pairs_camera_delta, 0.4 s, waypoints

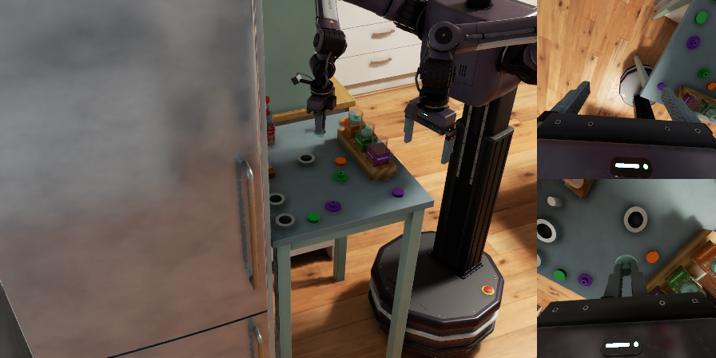R 162 -163 1889, 2 80 60, 46 -54 70, 12. L 395 -78 1513, 3 80 60, -60 -47 65, 110. Base. Camera 2058, -3 -80 -60

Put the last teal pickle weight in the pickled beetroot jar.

R: position x=+163 y=+1 z=-4 rotation rx=-0.3 ry=-8.1 rz=-6.9 grip=-12 | L: position x=+0 y=+0 z=+0 rotation rx=+0.0 ry=+0.0 rz=+0.0 | base forward=+0 left=+0 turn_left=+0.0
